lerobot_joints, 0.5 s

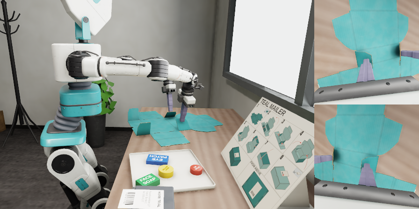R joints 88 21 -103 62 109 -67 37, 581 -85 837, 0 28 -96, 0 -96 -28, 0. L joints 82 23 -91 64 97 -73 38, 580 95 838, 0 -27 -96, 0 -96 27, 0. Torso joints 339. Base. Camera 57 -1207 1249, 30 92 -26, 95 -31 1
{"right_j1.pos": 88.5, "right_j2.pos": 20.8, "right_j3.pos": -103.3, "right_j4.pos": 62.1, "right_j5.pos": 108.5, "right_j6.pos": -67.1, "right_j7.pos": 36.7, "right_grip.pos": 0, "left_j1.pos": 82.3, "left_j2.pos": 23.1, "left_j3.pos": -90.9, "left_j4.pos": 63.6, "left_j5.pos": 97.5, "left_j6.pos": -73.1, "left_j7.pos": 38.4, "left_grip.pos": 0, "t1.pos": 338.6, "forward.pos": 0.0, "left.pos": 0.0, "turn_left.pos": 0.0}

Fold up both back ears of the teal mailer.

{"right_j1.pos": 87.6, "right_j2.pos": 23.2, "right_j3.pos": -101.7, "right_j4.pos": 63.2, "right_j5.pos": 110.3, "right_j6.pos": -65.8, "right_j7.pos": 34.6, "right_grip.pos": 0, "left_j1.pos": 82.2, "left_j2.pos": 25.3, "left_j3.pos": -91.2, "left_j4.pos": 64.5, "left_j5.pos": 101.1, "left_j6.pos": -70.7, "left_j7.pos": 36.0, "left_grip.pos": 0, "t1.pos": 337.9, "forward.pos": 0.0, "left.pos": 0.0, "turn_left.pos": 0.0}
